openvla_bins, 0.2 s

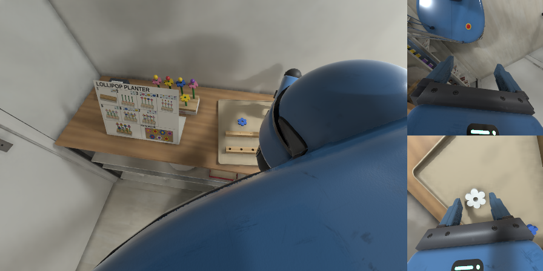R 442 -164 953, 8 53 85, -44 78 -45, 62. L -237 462 599, 0 50 87, -82 50 -29, 94. Base. Camera 794, 0 -50 -87

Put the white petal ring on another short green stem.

128 130 132 128 128 128 169 128 128 128 128 128 128 255 128 128 128
